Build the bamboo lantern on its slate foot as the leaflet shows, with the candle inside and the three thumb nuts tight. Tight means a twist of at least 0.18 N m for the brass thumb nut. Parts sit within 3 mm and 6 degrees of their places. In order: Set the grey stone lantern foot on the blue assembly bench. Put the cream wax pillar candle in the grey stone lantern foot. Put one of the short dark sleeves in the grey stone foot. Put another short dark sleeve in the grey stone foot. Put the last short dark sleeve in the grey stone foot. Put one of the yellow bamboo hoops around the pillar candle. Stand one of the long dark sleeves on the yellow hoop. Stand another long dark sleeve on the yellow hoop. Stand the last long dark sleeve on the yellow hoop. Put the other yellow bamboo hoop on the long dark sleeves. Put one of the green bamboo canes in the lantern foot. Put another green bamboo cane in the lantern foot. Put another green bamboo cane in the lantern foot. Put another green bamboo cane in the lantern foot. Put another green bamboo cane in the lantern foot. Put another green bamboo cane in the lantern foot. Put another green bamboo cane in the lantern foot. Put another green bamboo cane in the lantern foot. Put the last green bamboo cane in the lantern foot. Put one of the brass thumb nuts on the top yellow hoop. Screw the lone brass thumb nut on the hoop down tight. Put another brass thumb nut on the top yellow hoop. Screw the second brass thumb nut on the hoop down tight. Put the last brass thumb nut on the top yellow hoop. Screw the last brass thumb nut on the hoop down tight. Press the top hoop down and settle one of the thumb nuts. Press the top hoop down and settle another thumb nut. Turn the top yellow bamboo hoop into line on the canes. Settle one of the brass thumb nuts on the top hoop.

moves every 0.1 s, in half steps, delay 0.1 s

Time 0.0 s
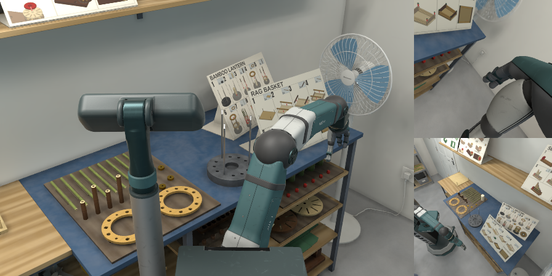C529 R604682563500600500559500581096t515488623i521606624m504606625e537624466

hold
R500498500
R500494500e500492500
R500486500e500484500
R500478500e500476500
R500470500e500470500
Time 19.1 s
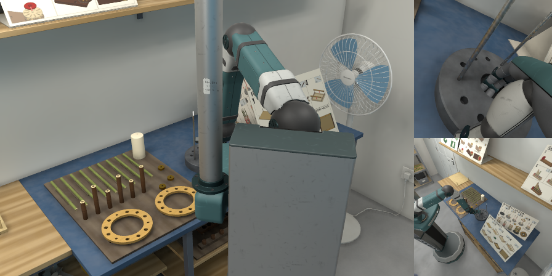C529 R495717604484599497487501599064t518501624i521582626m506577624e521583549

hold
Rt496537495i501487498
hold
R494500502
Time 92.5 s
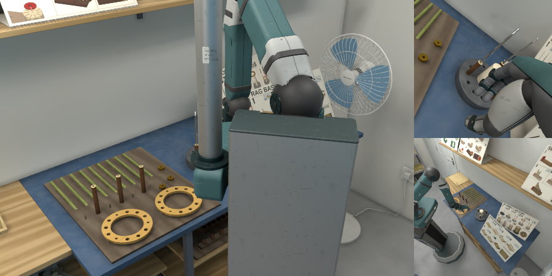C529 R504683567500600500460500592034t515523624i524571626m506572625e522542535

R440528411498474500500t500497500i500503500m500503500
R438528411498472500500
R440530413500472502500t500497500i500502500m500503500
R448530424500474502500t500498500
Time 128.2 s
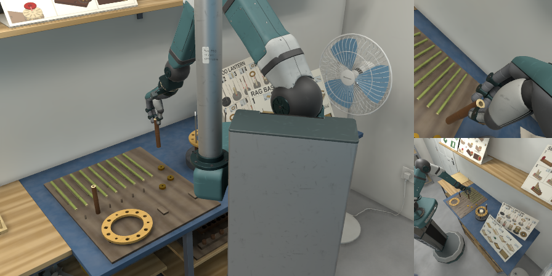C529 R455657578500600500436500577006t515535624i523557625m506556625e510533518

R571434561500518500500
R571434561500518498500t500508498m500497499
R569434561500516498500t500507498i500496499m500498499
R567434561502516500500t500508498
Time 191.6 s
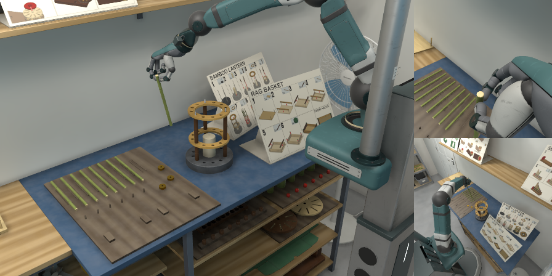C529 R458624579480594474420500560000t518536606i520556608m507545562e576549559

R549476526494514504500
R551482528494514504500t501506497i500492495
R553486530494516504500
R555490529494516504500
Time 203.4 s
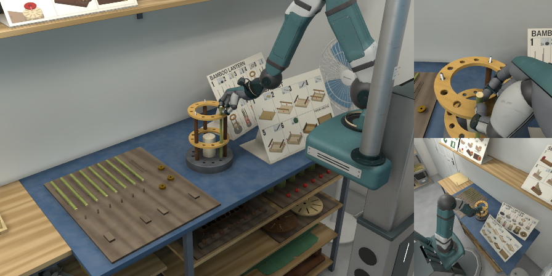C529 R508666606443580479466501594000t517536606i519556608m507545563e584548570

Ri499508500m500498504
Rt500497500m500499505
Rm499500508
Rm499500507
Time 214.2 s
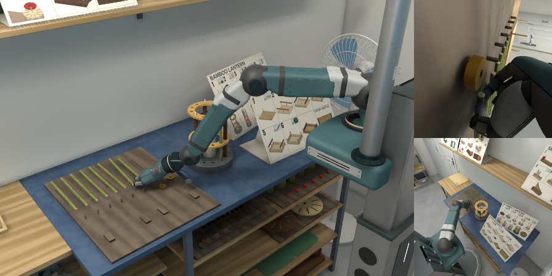C529 R434722580450560562422500437000t517535606i519555608m506544568e534617560

Rm500500497
hold
R500494500498502496500m500500497
R498484498494502494500
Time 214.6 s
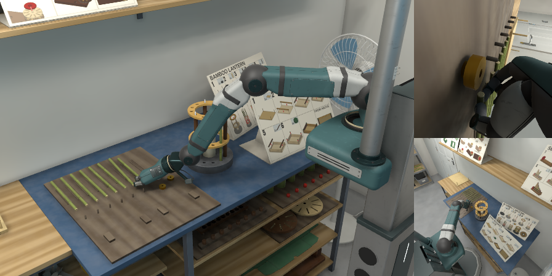C529 R434722580450560562422500437000t518536606i519555608m507544565e534617560

R494472494490504492500t502515491i502486491m500501498
R492466492486506491500t501511494i501490494
R488460491481510487500t501507496i501493496m500501499
R485454489479512485500
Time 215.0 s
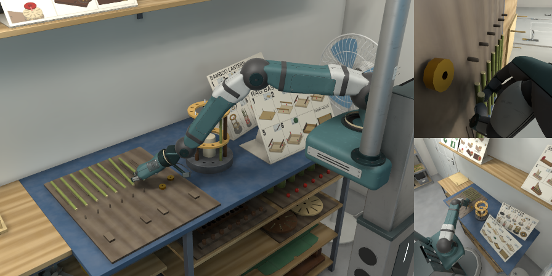C529 R433717579457569558420500441000t517536606i519555608m506545563e534612560

R483446485477514485500
R481444481475516483500
R479444479473518483500t501508496i501492495
R479446477471522485500i500493496
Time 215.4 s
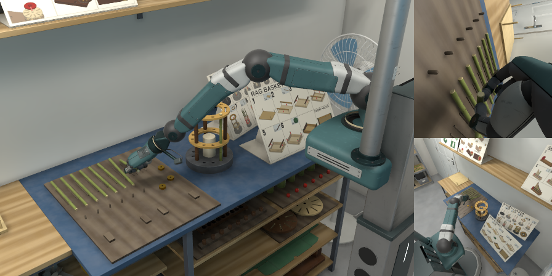C529 R430706575471582549414500449000t518536606i520555608m506545562e535605559

R481450477471522487500
R483452477473524489500
R487454479474524491500
R491458482474526491500
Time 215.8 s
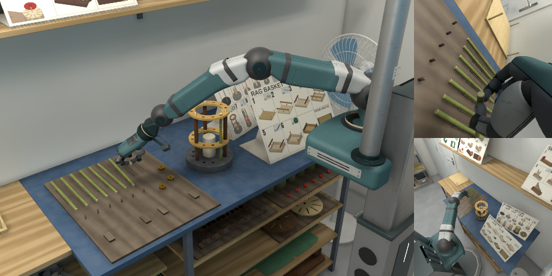C529 R427696569486593535406499465000t518536606i519555608m506545562e536603557

R495462486476528493500
R500464490476528495500
R506466494476528495500
R510466498478528497500
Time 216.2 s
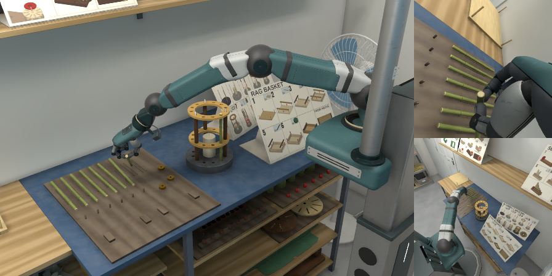C529 R426688566497598519401499485000t518536606i519555608m506545562e536601557

R516466503478530499500
R522466507478530501500
R526464509478530501500
R526462509478530501500
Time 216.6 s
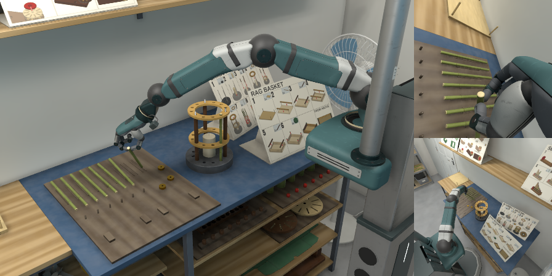C529 R430681566499600503400499507000t518536606i519555608m506545562e539593557

R526456509480530503500
R528450509480530505500
R528446507480528505500
R526450507482526507500
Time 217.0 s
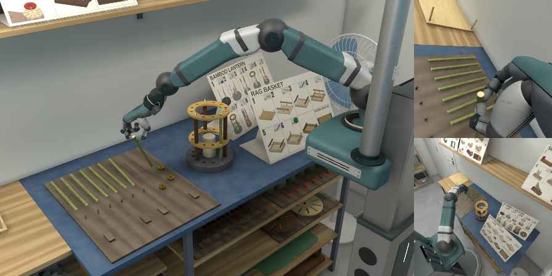C529 R436672567495599488404499529000t518536606i519556608m506545562e544582558

R522458507484522505500
R520464507486520505500
R516470505488516503500
R514476503490512502500
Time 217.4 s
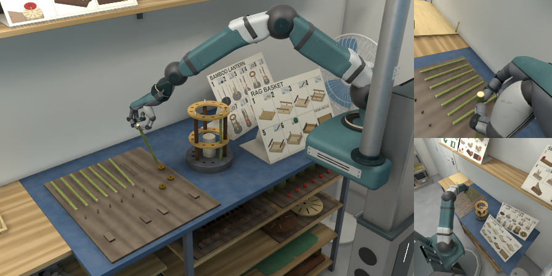C529 R440663568488597478410499545000t518536606i519555608m506545562e550572559

R510484502494508502500
R506490502496506500500
R502494502
hold
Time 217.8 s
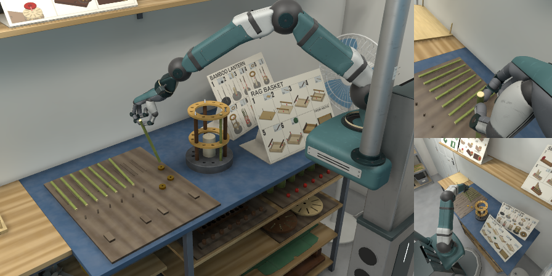C529 R442660568486596474413500550000t518536606i519555608m506545562e553569559

hold
hold
R500494500
R502484500
R504474502500500502500
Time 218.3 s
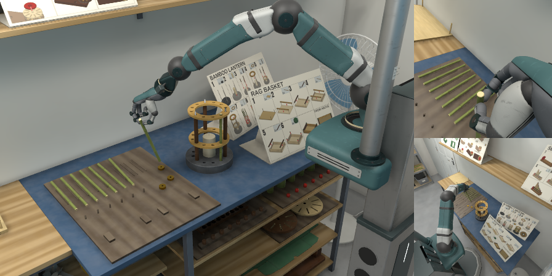C529 R442659568486596475413501550000t518536606i519555608m506545562e553569559

R508468504500502502500
R514462507498504502500
R521462511498506502500
R529462517496508502500
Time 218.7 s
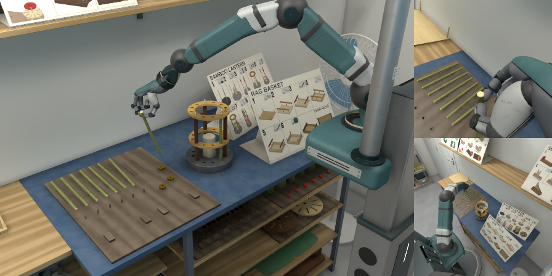C529 R444652569484595474414500551000t518536606i519555608m506545562e557565559

R535464520496510502500
R541466524494512504500
R543466524494512504500
R545464524494512504500
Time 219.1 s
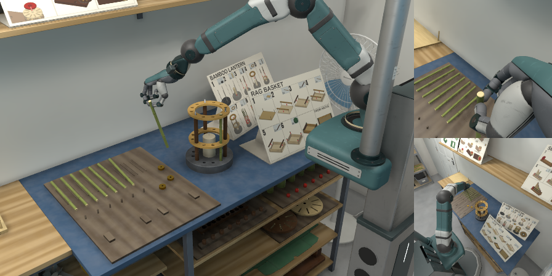C529 R451644574479594472419499558000t518536606i519555608m506545562e564558559

R545464526494512504500
R545466526494512504500
R545464526494512504500
R545464526496512504500
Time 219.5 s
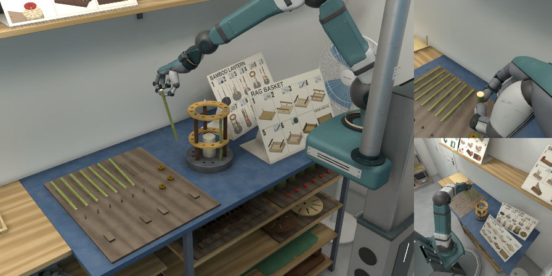C529 R460637579473592471424498565000t518536606i519555608m506545562e574551559

R545464526494512504500i502492495
R545466526494514504500i502493496
R545466526494514504500i502492495
R545466526496514506500t501507496
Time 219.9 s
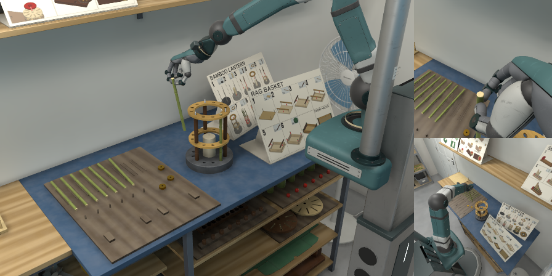C529 R470629584466589470431498573000t518536606i520555608m506545562e584545559

R545464526496514506500i500493495
R545464524494514504500
R543466526494514504500
R543466526496514504500
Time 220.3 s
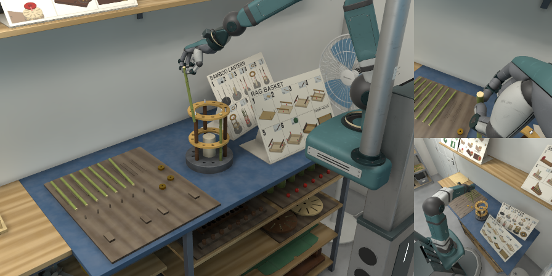C529 R479621589460587471439499579000t518535606i519555608m506545562e595541557

R545466526496514506500
R547466526496514506500
R545466524496514504500
R543468524496514504500
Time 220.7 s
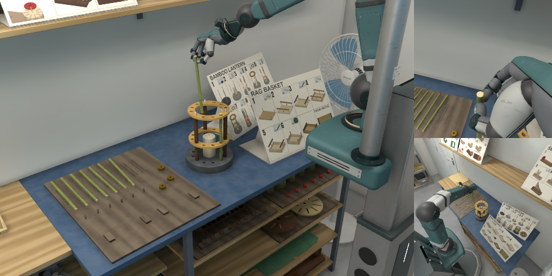C529 R488614594452584472448498585000t518535606i519555608m506545562e605539555

R539472522496514504500
R535480520496512504500
R531490519498510504500
R525500515498508504500
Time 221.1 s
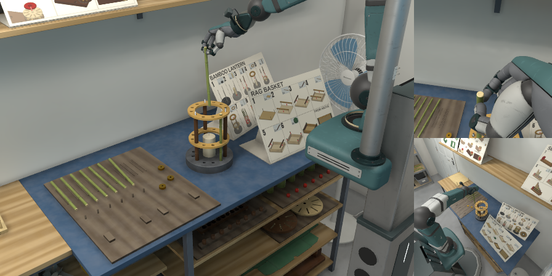C529 R496609599447581474456499590000t518535606i519555608m506545562e613538552

R521508511498506502500
R516518509498506500500
R512526507
R506530506500502502500
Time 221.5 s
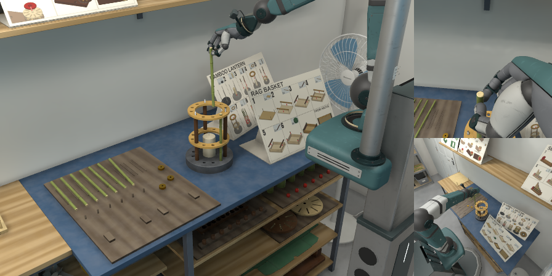C529 R500611601445580476460500592000t518535606i519555608m506545562e615538551

R504526504500502502500
R502518502
R500512500
R500506500
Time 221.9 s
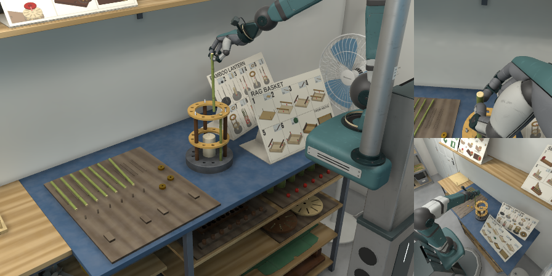C529 R500616601444579476461500592000t518535606i519555608m506545562e614538551

hold
hold
R498506502
R496510502
R494512502
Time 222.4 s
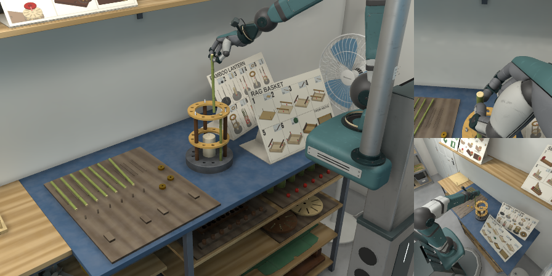C529 R500617601444579476461500592000t518535606i519555608m506545562e613538552

R496512500
R498512500
R500512500
R500512500
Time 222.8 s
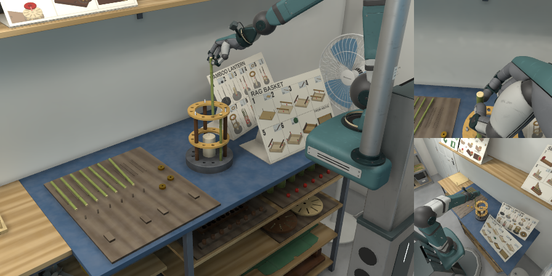C529 R499619602444579476461500592000t518535606i519555608m506545562e611538553

R500512500
R502510500
R502508500
hold
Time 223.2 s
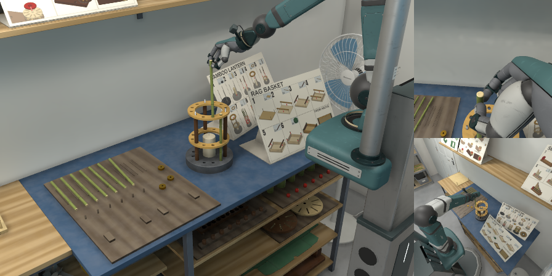C529 R499622602444579476461500592000t518535606i519555608m506545562e610538553

hold
hold
R500502500
R500504500
R500506500
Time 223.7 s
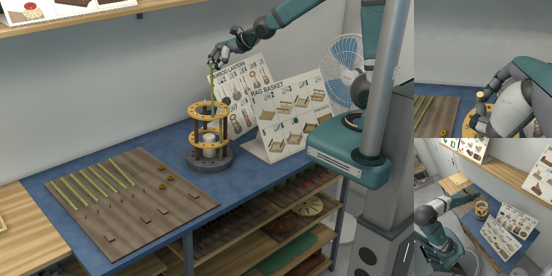C529 R499623602444579476461500592000t518535606i519555608m506545562e610538553

R500506500
R500504500
hold
hold
R500506500
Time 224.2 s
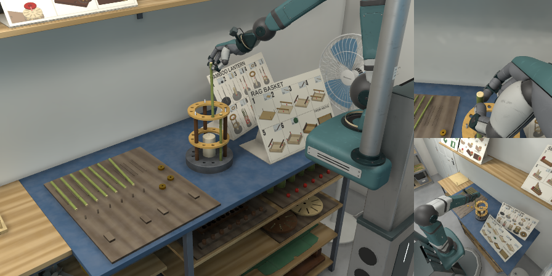C529 R499624602444579476461500592000t518535606i519555608m506545562e609538554

R500512500
R500520500
R502526500
R504534500
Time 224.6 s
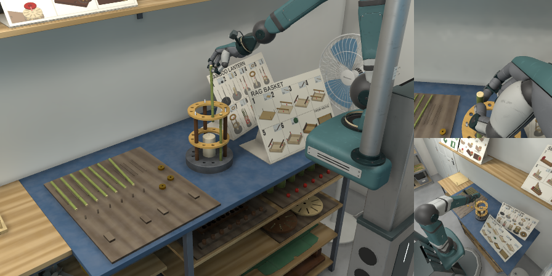C529 R499627602444579476461500592000t518535606i519555608m506545562e608538554

R502540500500502502500
R502546502
R502550500500502502500
R502548500
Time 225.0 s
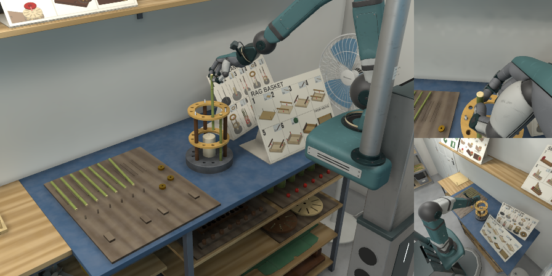C529 R500636602443579476461500592000t518535606i519555608m506545562e604539557

R502540500
R504532500
R504526500
R502518502500502502500
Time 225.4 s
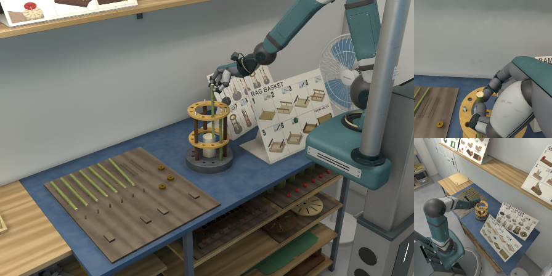C529 R500644602442578477462499592000t518535606i519555608m506545562e598541560

R500512500
R500506500
hold
hold
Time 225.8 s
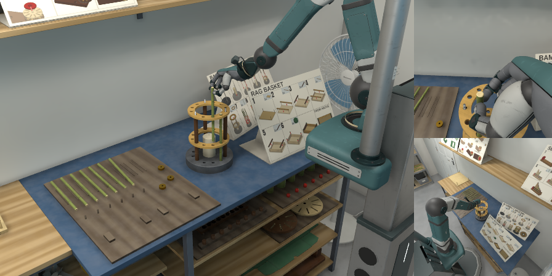C529 R500646602441578477462499593000t518535606i519555608m506545562e596542561

hold
R500502500
R500506500
R500508500t499508496i501493497
R500510500
R500512500
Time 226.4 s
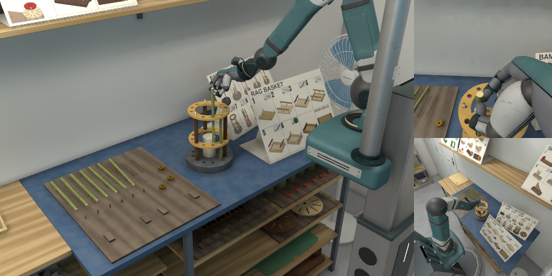C529 R500647602441578477462499593000t518535606i519555608m506545562e595542561

R500512500
R500510500
R500510500
R500512500
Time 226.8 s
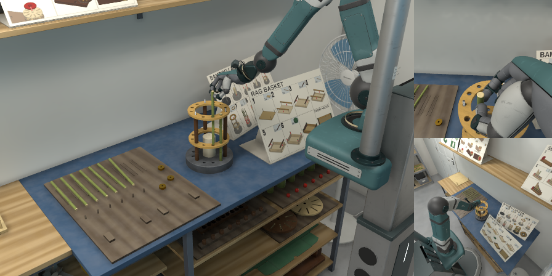C529 R500650602442578477462499593000t516536606i518556609m506545562e593543562

R500512500
R500510500
R500510500
R500512498
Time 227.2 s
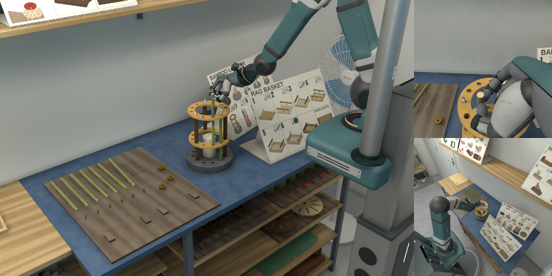C529 R500652602442578477462499593000t516536606i518556609m506545562e591543563

R500512500500500500500
R500510500
R500510500
R502510500
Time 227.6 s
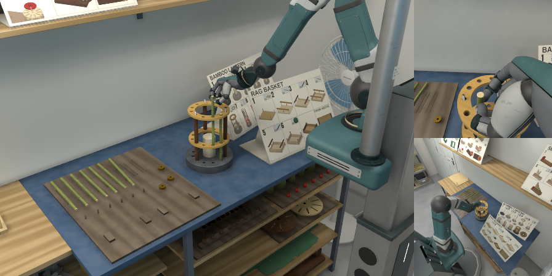C529 R500655602442578477462499593000t516536606i518556609m506545562e589544564

R500512500
R500512500t502507496i502493495
R500512500
R500510500
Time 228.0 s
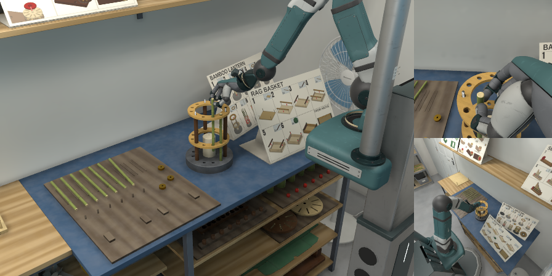C529 R500657602442578477462499592000t516536606i519556609m506545562e587545565

R500510500
R500512500
R500512500
R500510500
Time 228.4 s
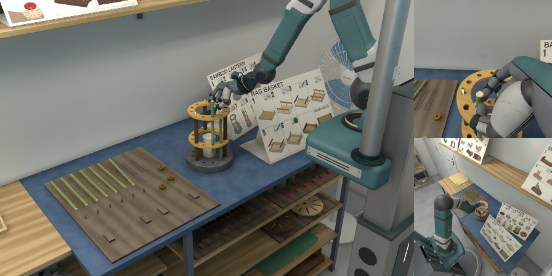C529 R500660601442578477462499592000t517536606i520555608m506545562e585546566

R502510500
R502512500
R500512500
R500510500
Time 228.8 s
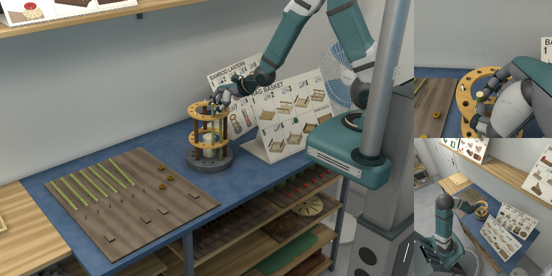C529 R500662601441578477462499592000t517536606i520556608m506545562e584547567

R500510500
R500512500
R500512500
R500510500
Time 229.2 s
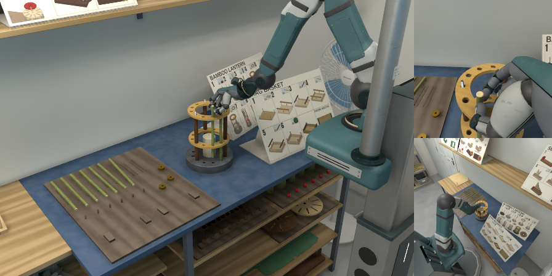C529 R500664601441578477462499592000t517536606i520556608m506545562e582548569

R500510500
R500510500
R500512500
R500512500
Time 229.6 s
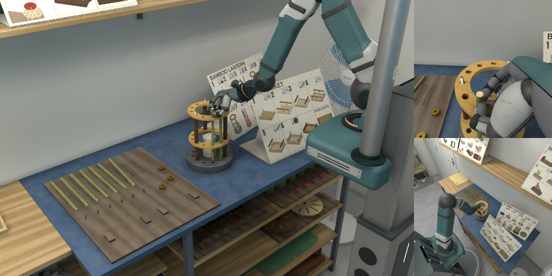C529 R500667601441578477462499592000t517536606i520556608m506545562e580550569

R500510500
R500506500
hold
hold
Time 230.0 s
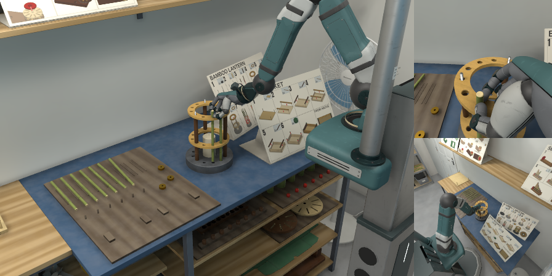C529 R500669601441578477462499592000t517536606i520556608m506545562e578551570

Rt501506498i500495497
Rt500502499i500498499
Rt500499500i500501500
Rt500496500i500503500
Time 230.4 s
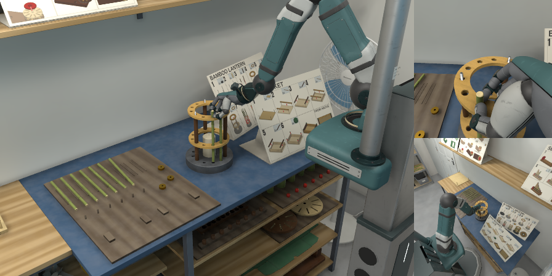C529 R500669601441578477462499592000t517536606i519556608m506545562e578551570

Rt500494500i500506500
Rt500492502i499508500m500499505
Rt500492502m500498507
Rt500494501i499503500m500499509
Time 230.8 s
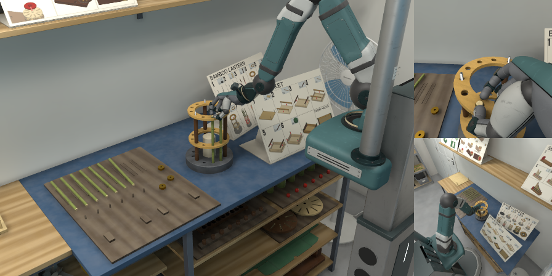C529 R500669601441578476462499592007t517530606i519561608m506545563e578551570

hold
Rm500500505
Rt500503500i499500500
Rt500505499
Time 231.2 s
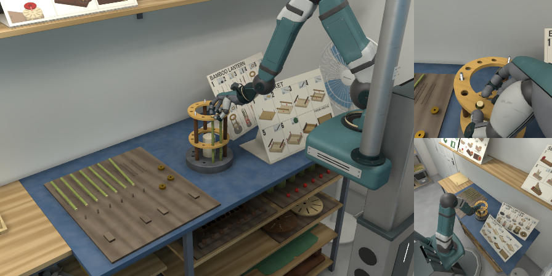C529 R500669601441578477462499592014t517525607i518564608m506543572e578551570

hold
Rt500503498i501496498
Rt500506497i501493497m500500497
R500498500t500507497i501493497
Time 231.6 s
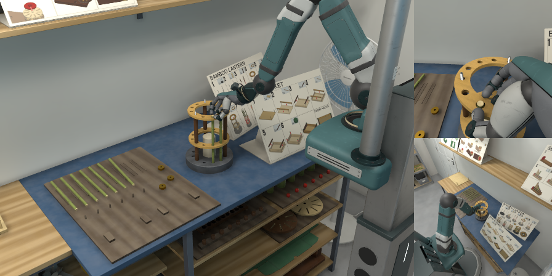C529 R500669601441578477462499592011t518528607i518564608m507543574e578551570

R500480502t500502500i500503501m500500501
R498460502i499506502
R498454500502498500500
R498474498
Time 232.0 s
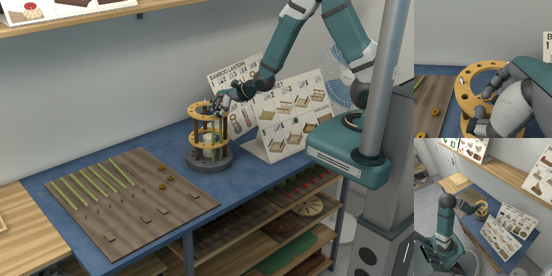C529 R500665602441578477462499593006t518531606i518562607m507543573e581549569

R498492498
R498500500
hold
Rt500502500i500498500
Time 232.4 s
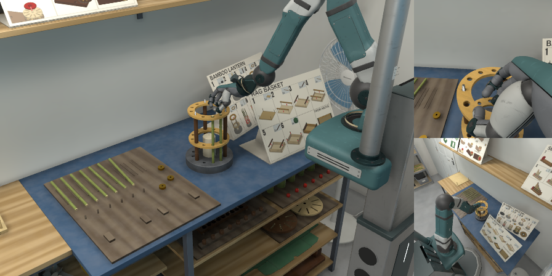C529 R500661601442578477461499592008t518530606i518564607m507543574e584547567

R498486498502498500500t500503499i500498499
R492468498504496498500t500501500i500499500
R482470495510490496500t500503499i500497499m500500499
R470488491516482493500t501508497i502492497m500500497
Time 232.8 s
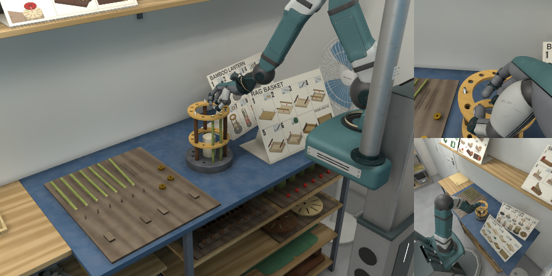C529 R499658601443579477460498592006t518532606i518563607m507543574e586546566

R459510488522476491500t500499501i500500501m500500499
R455520486524474491500t500498501i500501501m500501501
R455524484524472491500m500500502
R455526484526472491500
